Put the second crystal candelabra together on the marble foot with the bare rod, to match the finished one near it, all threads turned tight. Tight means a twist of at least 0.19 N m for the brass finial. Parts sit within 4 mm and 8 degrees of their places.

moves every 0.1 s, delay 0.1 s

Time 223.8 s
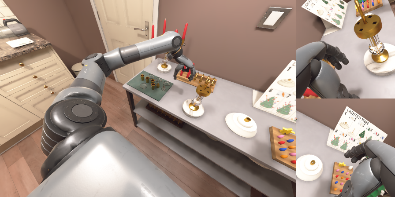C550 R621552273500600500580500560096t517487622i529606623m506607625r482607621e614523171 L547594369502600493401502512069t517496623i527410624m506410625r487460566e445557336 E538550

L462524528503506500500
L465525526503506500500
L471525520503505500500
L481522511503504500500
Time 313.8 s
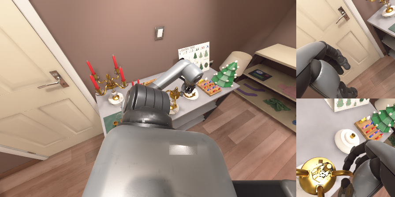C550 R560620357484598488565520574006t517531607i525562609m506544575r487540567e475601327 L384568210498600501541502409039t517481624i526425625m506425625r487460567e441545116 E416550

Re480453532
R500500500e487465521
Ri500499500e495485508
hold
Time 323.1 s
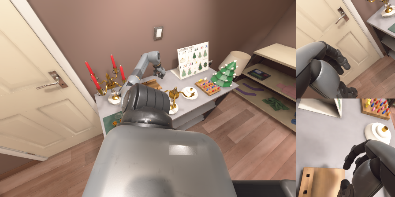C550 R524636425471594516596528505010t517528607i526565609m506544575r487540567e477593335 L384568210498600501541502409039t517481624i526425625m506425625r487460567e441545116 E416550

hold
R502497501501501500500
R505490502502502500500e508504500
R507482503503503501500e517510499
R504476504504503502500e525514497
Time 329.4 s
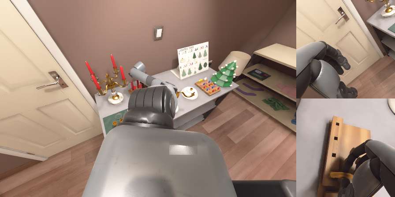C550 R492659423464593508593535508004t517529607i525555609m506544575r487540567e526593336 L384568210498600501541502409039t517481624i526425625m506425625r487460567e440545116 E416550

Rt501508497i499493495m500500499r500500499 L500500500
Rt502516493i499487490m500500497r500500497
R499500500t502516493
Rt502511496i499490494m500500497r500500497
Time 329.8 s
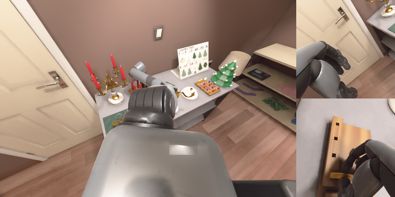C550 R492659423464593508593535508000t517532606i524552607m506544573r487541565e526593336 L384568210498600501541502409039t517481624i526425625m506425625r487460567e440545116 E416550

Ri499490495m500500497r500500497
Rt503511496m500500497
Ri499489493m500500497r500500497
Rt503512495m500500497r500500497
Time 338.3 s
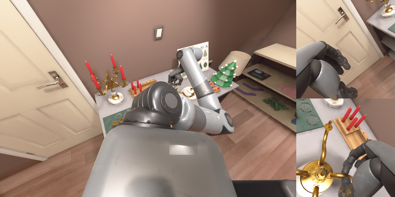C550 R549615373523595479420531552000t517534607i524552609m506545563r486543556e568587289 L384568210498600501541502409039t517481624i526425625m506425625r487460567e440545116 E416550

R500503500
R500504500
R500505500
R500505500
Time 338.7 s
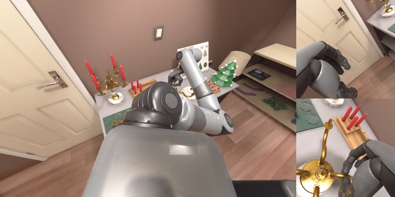C550 R549617373523595479420531552000t517534607i524552609m506545563r486543556e567588288 L384568210498600501541502409039t517481624i526425625m506425625r487460567e440545116 E416550

R500505499
R500505499
R500506500
R500498500
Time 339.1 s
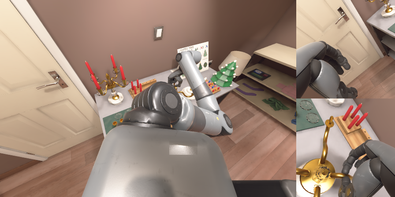C550 R549620373523595479420531552000t517534607i524552609m506545563r486543556e567589288 L384568210498600501541502409039t517481624i526425625m506425625r487460567e440545116 E416550

hold
hold
hold
hold
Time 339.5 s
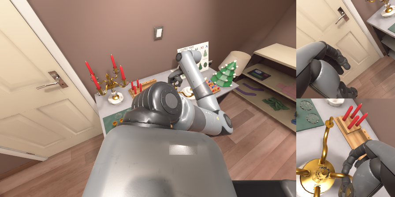C550 R549619373523595479420531552000t517534607i524552609m506545563r486543556e567588288 L384568210498600501541502409039t517481624i526425625m506425625r487460567e440545116 E416550

hold
hold
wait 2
R500501500
R500502500
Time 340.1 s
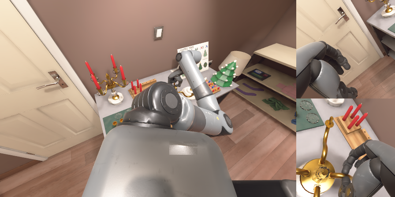C550 R549619373523595479420531552000t517534607i524552609m506545563r486543556e567588288 L384568210498600501541502409039t517481624i526425625m506425625r487460567e440545116 E416550

R501503500
R501504500
R500503500
hold
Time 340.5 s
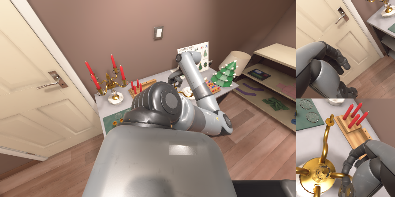C550 R549620373523595479420531552000t517534607i524552609m506545563r486543556e567589288 L384568210498600501541502409039t517481624i526425625m506425625r487460567e440545116 E416550

R500500500
hold
Rt507520490i499480483
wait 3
Rt505517492i499483487
Rt502507498i499493496
Rt500499500i500501500
R500500499
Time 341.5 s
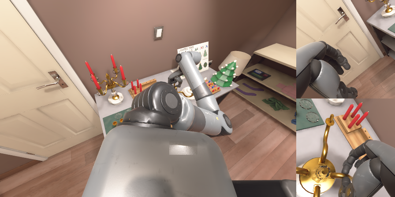C550 R549620373523595479420531552000t517533608i524552609m506545563r486543556e567589288 L384568210498600501541502409039t517481624i526425625m506425625r487460567e440545116 E416550

R500500499t501498499i500501499
Rt501498499i500502499
Rt501495500i501506500m500500501r500500501
Ri501510500m500499505r500499505
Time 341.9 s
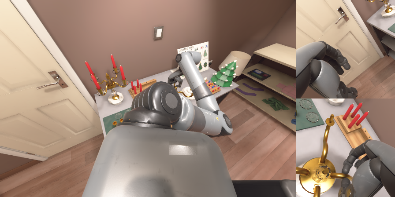C550 R549620373523595479420531552004t517530607i525555609m506545563r486543556e567589288 L384568210498600501541502409039t517481624i526425625m506425625r487460567e440545116 E416550

Rt500498501i501507500m500498507r500499506
Rt500502500i500503500m500498507r500499505
Rt500504500m500500506r500499505
Rm500501505r500499505
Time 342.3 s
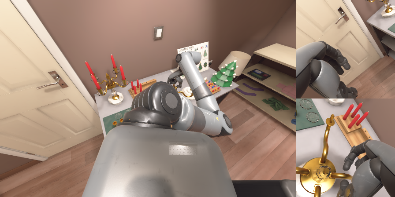C550 R549620373523595479420531552008t517528608i525562609m506543571r487541562e567589288 L384568210498600501541502409039t517481624i526425625m506425625r487460567e440545116 E416550

Rr500499504
Rt500501500m500500502
hold
R498500500500496500500
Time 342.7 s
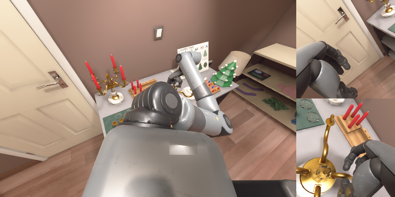C550 R549620373523595479420531552006t517530608i525562609m506544575r487540566e567589288 L384568210498600501541502409039t517481624i526425625m506425625r487460567e440545116 E416550

R496500500500492500500
R496500501500491499500
R496500501500492499500t500501500
R497500500500495500500
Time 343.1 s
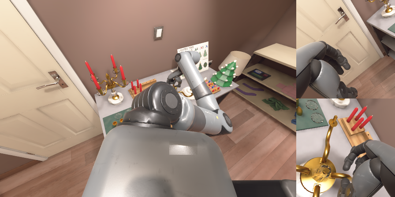C550 R548620374526595482415531543006t517530608i525562609m506544575r487540567e567588289 L384568210498600501541502409039t517481624i526425625m506425625r487460567e440545116 E416550

hold
hold
R500492500t500499500i500502500
R500483500t500498500i500503500
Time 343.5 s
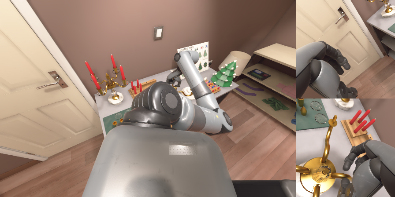C550 R547620373526595483414531541006t517530608i525562609m506544575r487540567e567587290 L384568210498600501541502409039t517481624i526425625m506425625r487460567e440545116 E416550

R499478500
R496476498
R487475494
R476476488
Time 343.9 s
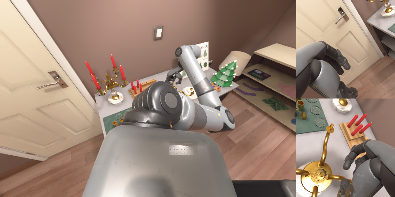C550 R546610373526595483414531541009t517529608i526565609m506544575r487540567e569584291 L384568210498600501541502409039t517481624i526425625m506425625r487460567e440545116 E416550

R469481479
R467486472
R474492474
R483496481
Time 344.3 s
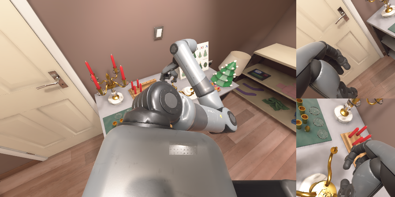C550 R533602363527595483414531541009t517529608i526565609m506544575r487540567e569585287 L384568210498600501541502409039t517481624i526425625m506425625r487460567e441545116 E416550

R491499490
hold
hold
hold
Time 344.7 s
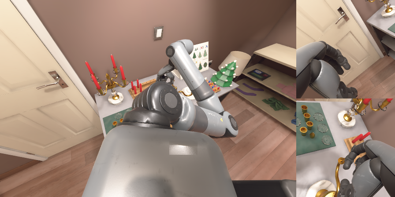C550 R530602359526595483414531541009t517529608i526565609m506544575r487540567e569586286 L384568210498600501541502409039t517481624i526425625m506425625r487460567e440545116 E416550

hold
B500500495
B499500486
B498500475
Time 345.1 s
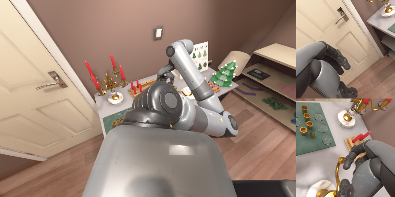C550 R530602360526595483414531541009t517529608i526565609m506544575r487540567e569586286 L384568210498600502541502409039t517481624i526425625m506425625r487460567e441545116 E416550

R502500501 B498500465
L501500502 B497500456
B496500448
B496500441
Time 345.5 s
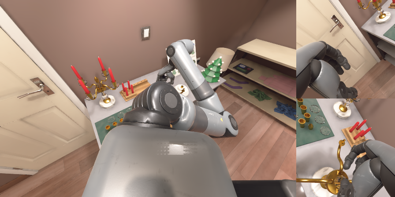C550 R530602360526595483414531541009t517529608i526565609m506544575r487540567e569586286 L384568210498600501541502409039t517481624i526425625m506425625r487460567e440545116 E416550

B496500435
R501500500 L500499501 B495500429
B494500425
B494500422
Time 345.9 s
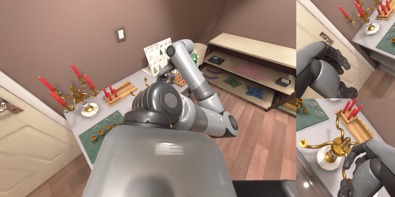C550 R530602360526595483414531541009t517529608i526565609m506544575r487540567e569586286 L384568211498600501541502409039t517481624i526425625m506425625r487460567e440545116 E416550

B494500419
B495500418
B495500418
B494500421
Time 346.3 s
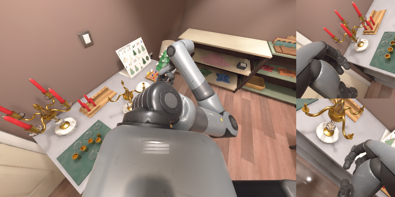C550 R530602360526595483414531541009t517529608i526565609m506544575r487540567e569586286 L384568211498600501541502409039t517481624i526425625m506425625r487460567e440545116 E416550

B494500424
B495500428
B495500433
B496500440
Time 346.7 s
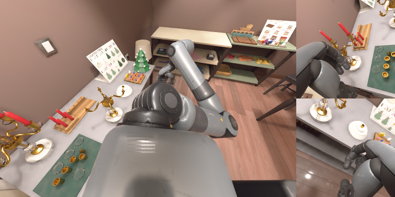C550 R530602360526595483414531541009t517529608i526565609m506544575r487540567e569586286 L384568211498600501541502409039t517481624i526425625m506425625r487460567e440545116 E416550

B496500448
R499500499 B497500456
L500500499 B497500465
L500500498 B498500475
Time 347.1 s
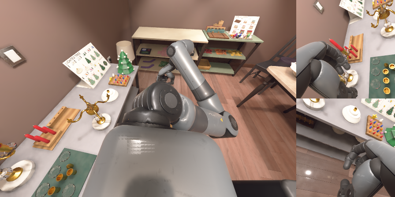C550 R530602359526595483414531541009t517529608i526565609m506544575r487540567e569586285 L384568210498600501541502409039t517481624i526425625m506425625r487460567e440545116 E416550

R499499500 B499500486
R498499500
hold
hold
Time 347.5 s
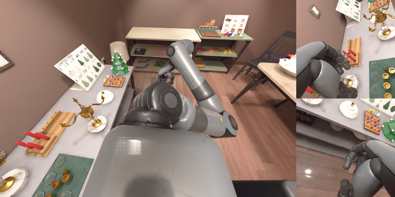C550 R530602360526595483414531541009t517529608i526565609m506544575r487540567e569586286 L384568210498600501541502409039t517481624i526425625m506425625r487460567e440545116 E416550

hold
hold
hold
L500500499
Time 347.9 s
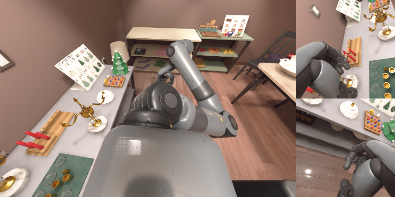C550 R530602360526595483414531541009t517529608i526565609m506544575r487540567e569586286 L384568210498600501541502409039t517481624i526425625m506425625r487460567e440545116 E416550

hold
hold
hold
E509500
E530500
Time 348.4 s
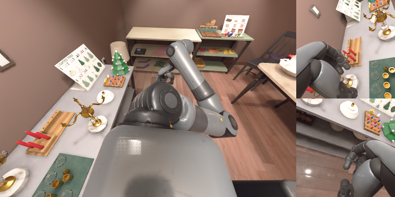C550 R530602360526595483414531541009t517529608i526565609m506544575r487540567e569586286 L384568210498600501541502409039t517481624i526425625m506425625r487460567e440545116 E416550

E562500
E595500
E623500
E641500
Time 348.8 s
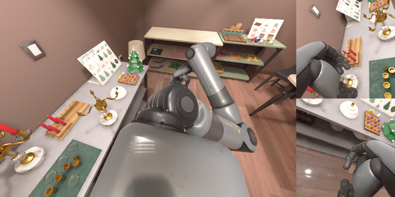C550 R566602347520595476429531563009t517529608i526565609m506544575r487540567e583586265 L384568243499600502514502401039t517481624i526425625m506425625r487460567e413545137 E432550

E648500
E642500
E625500
E598500
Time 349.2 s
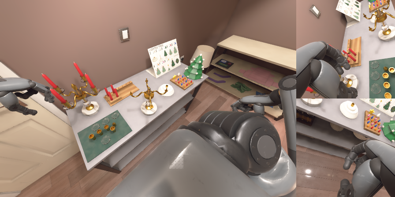C550 R625602287503595469479531593009t517529608i526565609m506544575r487540567e591586210 L417568309500600502453502412039t517481624i526425625m506425625r487460567e378545206 E468550

E563500
hold
hold
hold
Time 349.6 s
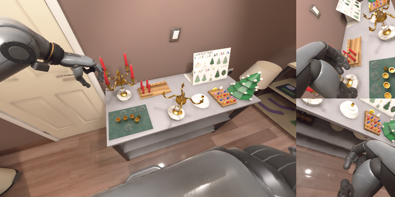C550 R637602251494595469505531595009t517529608i526565609m506544575r487540567e583586186 L443568329501600502431502428039t517481624i526425625m506425625r487460567e377545241 E484550

hold
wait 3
R500500501
R501500506501500500500
R503501513502501500500
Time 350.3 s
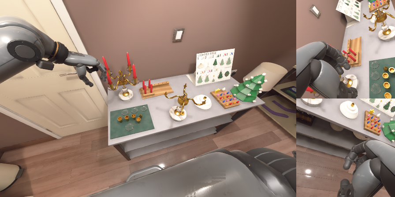C550 R637602251494595470506531595009t517529608i526565609m506544575r487540567e584586186 L444568330501600502430502428039t517481624i526425625m506425625r487460567e378545242 E484550

R506501521503501499500e511498505
R507501529504501499500e515496506
R507501537505502500500e519497510
R506501544506503499500e522498514
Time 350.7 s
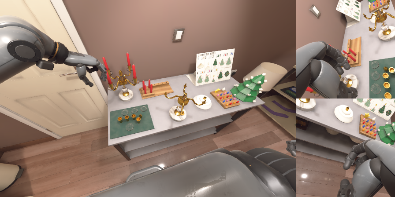C550 R640603263493597475508525596009t517529608i526565609m506544575r487540567e590585190 L444568330501600502430502428039t517481624i526425625m506425625r487460567e378545242 E484550

R505500552507503499500e525496516
R503500559508502500500e528494520
R501499565509502500500e530493525
R497499570509503500500e530491527
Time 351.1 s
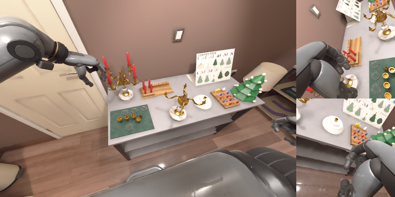C550 R641603288493599486512515598009t517529608i526565609m506544575r487540567e603582198 L444568330501600502430502428039t517481624i526425625m506425625r487460567e377545242 E484550

R492498574510503500500e530489530
R487496577511502500500e529486533
R481496577511502500500e528484536
R476496576511501501500e526481538
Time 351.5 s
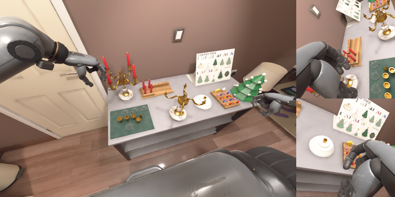C550 R636602322492600499515502599009t517529608i526565609m506544575r487540567e616576213 L444568330501600502430502428039t517481624i526425625m506425625r487460567e377545242 E484550

R472495575511500501500e523479541
R468495572511500501500e520474543
R464495567512499501500e516472542
R462495562511497502500e512470543
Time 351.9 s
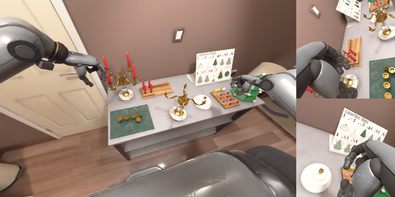C550 R622600353490599514515488598009t517529608i526565609m506544575r487540567e625564232 L444568330501600502430502428039t517481624i526425625m506425625r487460567e377545242 E484550

R460494557511496502500e508467544
R461494551510495502500e503468541
R462495543509494502500e498466540
R464494537508493502500e495464538
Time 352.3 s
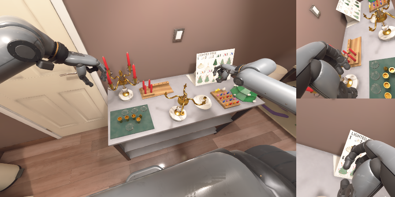C550 R605599376485596525508475597009t517529608i526565609m506544575r487540567e627549251 L444568330501600502430502428039t517481624i526425625m506425625r487460567e377545242 E484550

R466495531506492501500e491466536
R469493526505492501500e488466532
R473493520504492501500e486468528
R477492516503492501500e484469525
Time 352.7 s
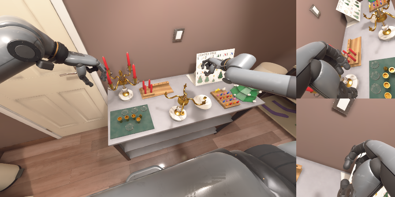C550 R592596387481594530497469595009t517529608i526565609m506544575r487540567e622534266 L444568330501600502430502428039t517481624i526425625m506425625r487460567e378545242 E484550

R481492512501492500500
R484492508500492500500
R487491506499493500500
R490490504498493499500e481476514
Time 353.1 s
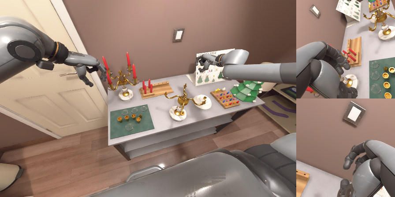C550 R585593392477594527486469594009t517529608i526565609m506544575r487540567e614521275 L444568330501600502430502428039t517481624i526425625m506425625r487460567e377545242 E484550

R493491503498494499500e483480511
R495494500497496499500e485484509
R496493500498497499500e487486506
R498493500498497499500e489489505
